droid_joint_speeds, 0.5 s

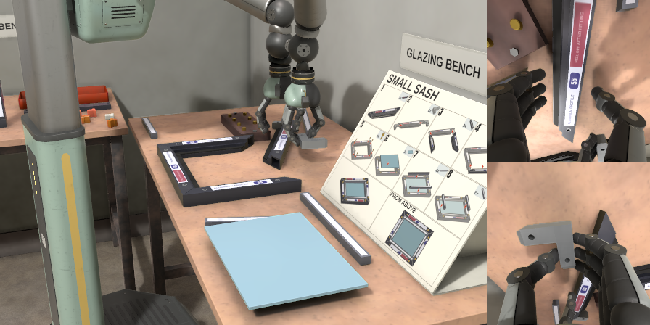R joints 88 52 -113 109 -67 -10 -8, 458 -281 73, 0 0 -100, -90 44 0, 16, tips 0 -20 144, 23 13 147, 0 14 146, -23 12 146. L joints 81 -15 -107 62 -72 -2 -53, 481 -145 63, 2 0 -100, 75 -66 2, 67, tips 0 43 145, 23 -41 146, 0 -42 146, -23 -41 146. Torso joints 806. Base. Camera -388 -1461 548, 46 81 -35, 87 -50 -1

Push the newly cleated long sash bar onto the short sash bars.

[0.06, 0.33, -0.23, 0.56, 0.06, -0.27, -1.34, 0.99, 0.000, 0.000, 0.000, 0.000, 0.000, 0.000, 0.000, 0.000, 0.000, 0.000, 0.000, 0.000, 0.00, 0.00, 0.00, 0.00, 0.00, 0.00, 0.00, 0.46, 0.000, 0.000, 0.000, 0.000, 0.000, 0.000, 0.000, 0.000, 0.000, 0.000, 0.000, 0.000, 0.000, 0.000, 0.000, 0.000]
